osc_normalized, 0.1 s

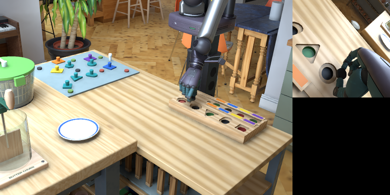R 483 369 61, 0 0 -100, 95 31 0, 11, tips 17 28 106, 18 64 107, 6 44 64, -10 42 58, -21 41 52. Base. Camera 1576 1157 751, -64 -62 -46, -71 70 4

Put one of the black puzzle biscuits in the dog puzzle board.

[-0.006, 0.008, -0.026, 0.000, 0.000, 0.000, 0.86, 0.000, 0.000, 0.000, 0.000, 0.000, 0.000, 0.000, 0.000, 0.000, 0.000, 0.000, 0.000, 0.000, 0.000, 0.000, 0.000, 0.000, 0.000]
